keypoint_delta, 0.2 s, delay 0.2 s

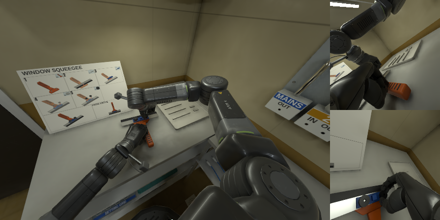R -79 465 459, 0 100 0, 29 0 96, 16, tips 14 32 123, 24 62 124, 8 64 125, -10 40 60, -21 40 55. L -58 470 334, 21 79 57, -28 61 -74, 0, tips 21 -44 80, 17 -51 125, 6 -44 74, -10 -40 66, -22 -39 60. Base. Head -39 36. Camera 1301, 5 67 74, 100 -8 0

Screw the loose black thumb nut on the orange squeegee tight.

R499500501500500495502500504t501499500i500503500m498501500r500500501l500500501 L499508502498502497498503497t501501500i500503499m500500501r500500500l500500500 B500500500
